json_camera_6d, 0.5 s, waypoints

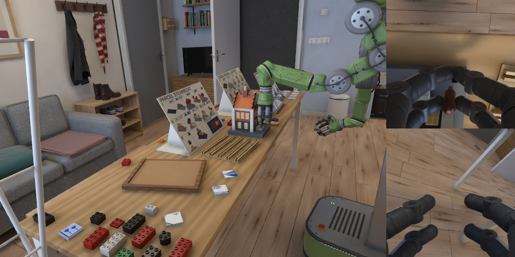R 843 -1 1742, -52 18 83, 45 -77 45, 29, tips 18 -23 147, 18 22 147, -18 22 147, -18 -22 147. L 364 -37 1308, 7 94 34, -48 33 -81, 0, tips 18 9 146, 18 -4 146, -18 -13 146, -18 12 146. Base. Camera 1278, -7 -94 -34
{"right": {"position": [0.843, -0.001, 1.742], "rotation": [-0.728, -0.606, -0.320, 0.447, -0.774, 0.449], "gripper": 0.029, "thumb": [0.018, -0.023, 0.147], "index": [0.018, 0.022, 0.147], "middle": [-0.018, 0.022, 0.147], "ring": [-0.018, -0.022, 0.147]}, "left": {"position": [0.364, -0.037, 1.308], "rotation": [0.876, 0.106, -0.471, -0.478, 0.331, -0.814], "gripper": 0.000, "thumb": [0.018, 0.009, 0.146], "index": [0.018, -0.004, 0.146], "middle": [-0.018, -0.013, 0.146], "ring": [-0.018, 0.012, 0.146]}, "base": [0.000, 0.000, 0.000]}

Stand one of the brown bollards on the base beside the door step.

{"right": {"position": [0.843, 0.000, 1.742], "rotation": [-0.729, -0.606, -0.320, 0.447, -0.774, 0.448], "gripper": 0.030, "thumb": [0.018, -0.023, 0.147], "index": [0.018, 0.023, 0.147], "middle": [-0.018, 0.023, 0.147], "ring": [-0.018, -0.023, 0.147]}, "left": {"position": [0.358, -0.016, 1.308], "rotation": [0.875, 0.109, -0.472, -0.480, 0.324, -0.815], "gripper": 0.000, "thumb": [0.018, 0.005, 0.145], "index": [0.018, -0.001, 0.144], "middle": [-0.018, -0.008, 0.144], "ring": [-0.018, 0.006, 0.144]}, "base": [0.000, 0.000, 0.000]}
